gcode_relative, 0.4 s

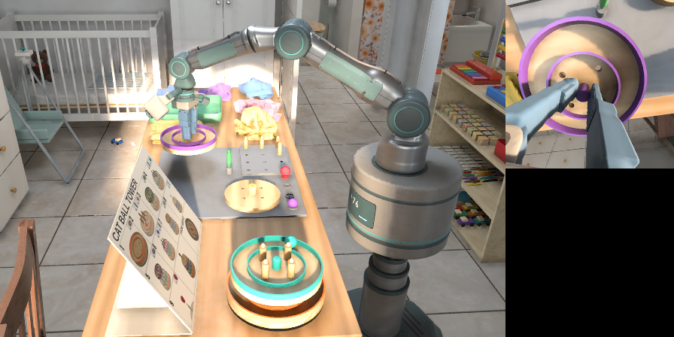R 613 -427 135, 0 -1 -100, 70 71 -1, 21. Base. Camera 977 1077 823, -33 -82 -47, -93 37 1

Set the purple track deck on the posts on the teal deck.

G91 G1 X-2.3 Y92.5 Z14.3 A0.0 B0.0 C0.0 S11.0
